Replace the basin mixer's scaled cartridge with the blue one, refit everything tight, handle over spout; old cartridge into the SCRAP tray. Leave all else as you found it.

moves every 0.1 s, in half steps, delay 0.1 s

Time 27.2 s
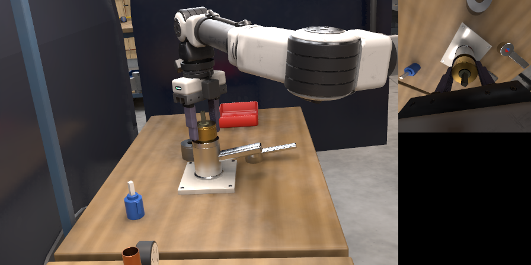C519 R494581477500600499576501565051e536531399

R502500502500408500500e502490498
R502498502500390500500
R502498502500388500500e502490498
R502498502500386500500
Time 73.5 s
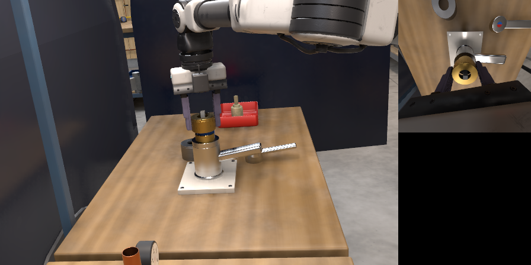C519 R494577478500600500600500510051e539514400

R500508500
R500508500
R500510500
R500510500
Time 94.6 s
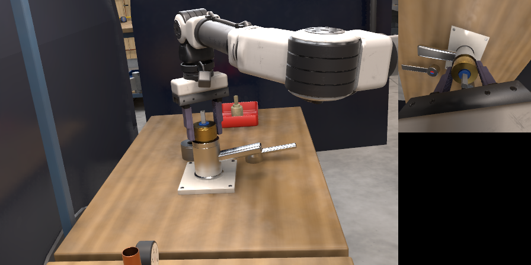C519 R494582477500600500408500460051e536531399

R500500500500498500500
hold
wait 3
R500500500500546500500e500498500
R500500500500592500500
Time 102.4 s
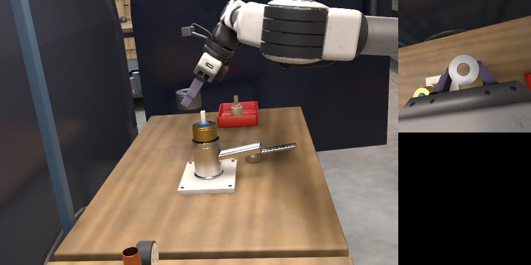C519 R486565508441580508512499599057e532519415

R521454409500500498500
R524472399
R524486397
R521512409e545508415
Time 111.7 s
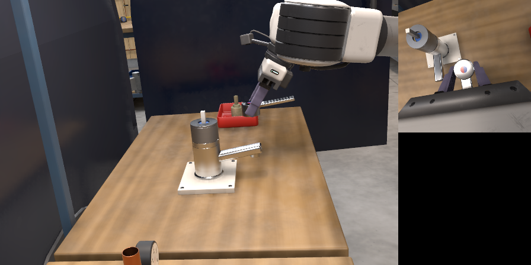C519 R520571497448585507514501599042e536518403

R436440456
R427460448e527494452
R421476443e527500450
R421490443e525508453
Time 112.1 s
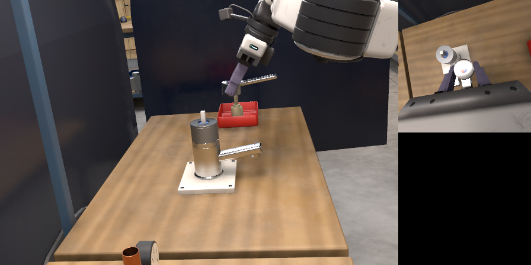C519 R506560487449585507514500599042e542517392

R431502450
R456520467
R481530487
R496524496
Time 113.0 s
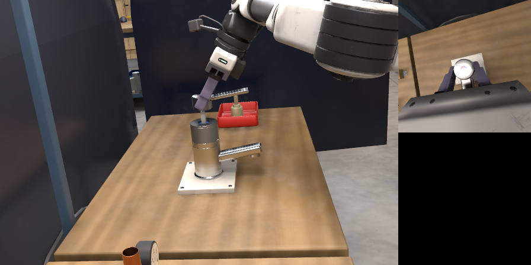C519 R494564478448585507514500599042e544521387

R502506498
R500508498
R500508500
R500508500
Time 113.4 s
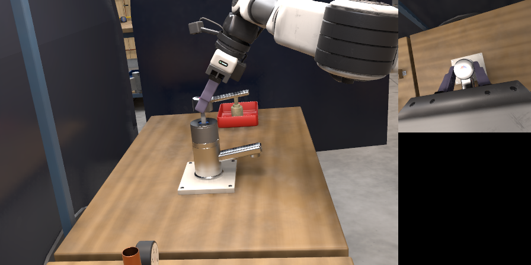C519 R494565478448585507514500599042e544522387

R500508500
R500510500
R502514500
R502514500
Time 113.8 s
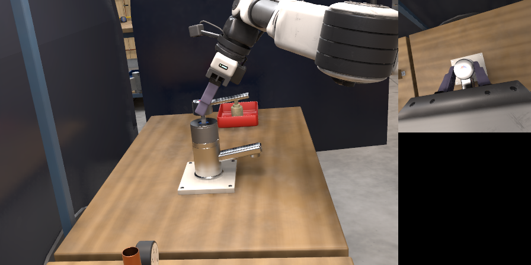C519 R494567478448585508514500599042e544523386

R502508500
R502508500
R502510500
R502510500
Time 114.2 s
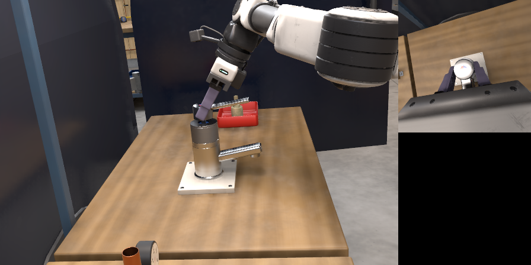C519 R494570478448585508514500599042e544525386

R502508500
R502508500
R502510500
R502514500
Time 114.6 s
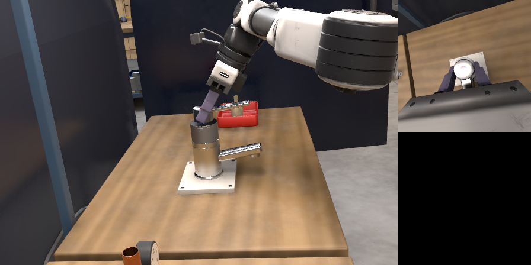C519 R494570478448585508514500599042e544525386

R502518500
R500500500500500498500
hold
hold
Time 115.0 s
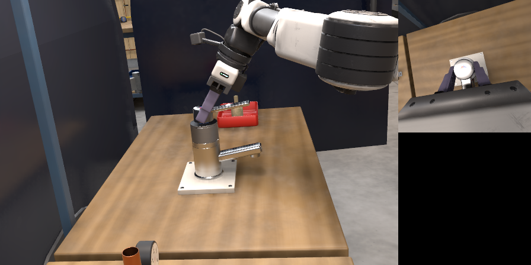C519 R494570478448585508514500599042e544525386

hold
hold
hold
R502502500500500500515
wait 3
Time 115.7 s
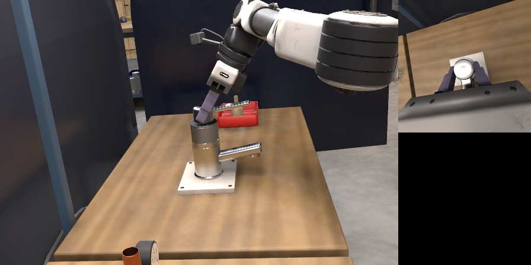C519 R494570478448585508514500599042e544525386

hold
R500500500
R500484500500500500514
R500458500
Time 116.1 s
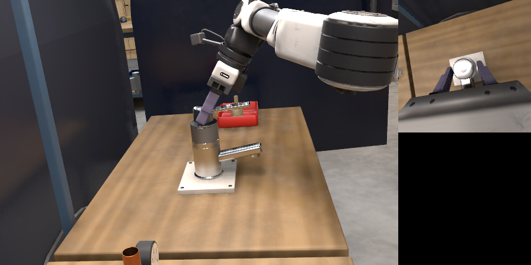C519 R494570478448585508514500599063e544525386

R512434499500500500520
R530422498
R546424495e516454493
R556432493
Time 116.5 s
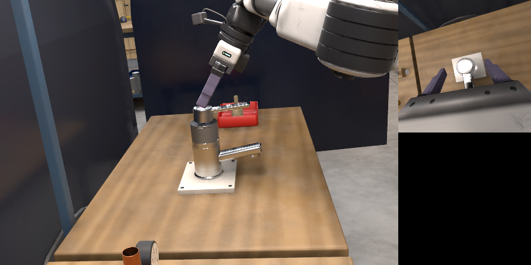C519 R497558477448585508514500599090e545520386

R556444493
R544458495
R528474496
hold
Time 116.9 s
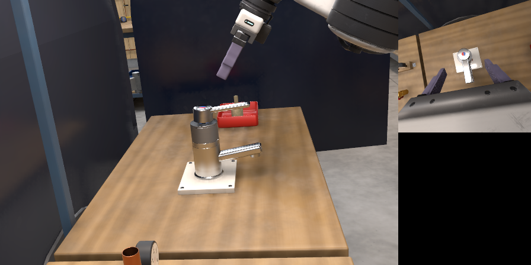C519 R509545476447585508514500599090e549512384

R504498500500500498500
R500500500
hold
hold
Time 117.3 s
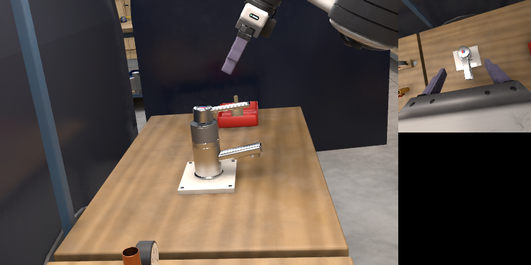C519 R509545476448585508514500599090e549512384

hold
hold
hold
hold
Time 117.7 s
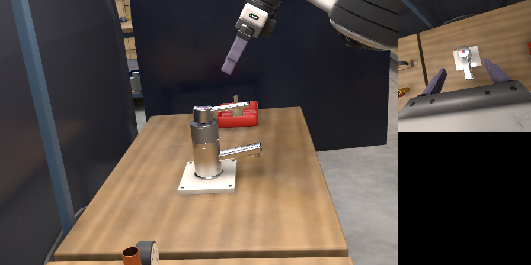C519 R509545476448585508514500599090e549512384

hold
hold
hold
hold
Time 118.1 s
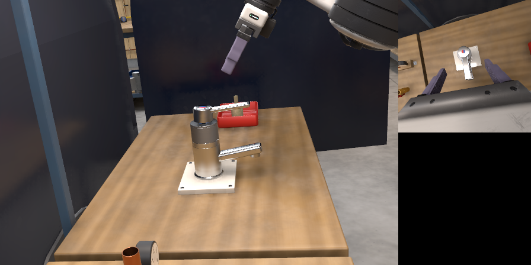C519 R509545476448585508514500599090e549512384

done
